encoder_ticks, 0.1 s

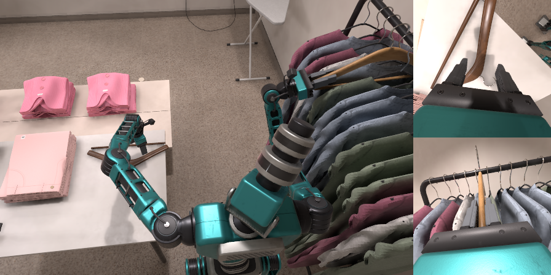R joints 60 2 -14 96 -97 -86 -158, 455 -355 635, 0 -94 34, -100 1 2, 18. L joints 92 38 -124 52 -67 65 -56, 571 379 120, 1 0 -100, -90 -43 -1, 65. Torso joints 258. Camera -187 156 1253, 57 -8 -82, -11 -99 2
2734,2072,1887,3145,939,1068,247,18,3096,2482,633,2643,1284,2790,1414,65,258

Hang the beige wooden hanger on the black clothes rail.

2751,2075,1913,3137,955,1068,237,0,3096,2483,633,2643,1284,2790,1414,65,258
